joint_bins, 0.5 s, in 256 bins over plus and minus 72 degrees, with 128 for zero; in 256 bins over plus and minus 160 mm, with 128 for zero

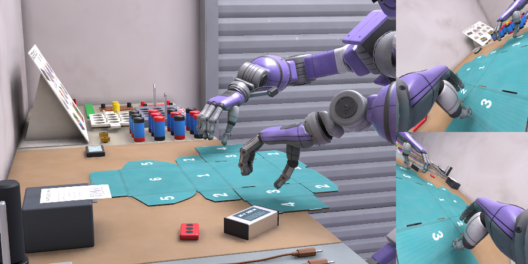R joints 82 70 -55 121 59 -35 20, 544 -182 870, 32 21 -92, 76 53 38, 51, tips 15 14 125, 21 79 126, 4 79 125, -12 80 122. L joints 99 72 -75 120 58 -30 26, 544 177 869, 31 -21 -93, -76 53 -37, 50, tips 15 -14 124, 21 -79 125, 4 -79 125, -12 -80 122. Torso joints 311. Base. Camera 930 1239 1197, -22 -95 -21, -97 23 -1

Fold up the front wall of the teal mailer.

128 129 128 129 130 129 127 134 128 128 128 128 128 128 128 128 128 128 128 128 128 129 129 130 127 128 130 132 128 128 128 128 128 128 128 128 128 128 128 128 128 116 127 128
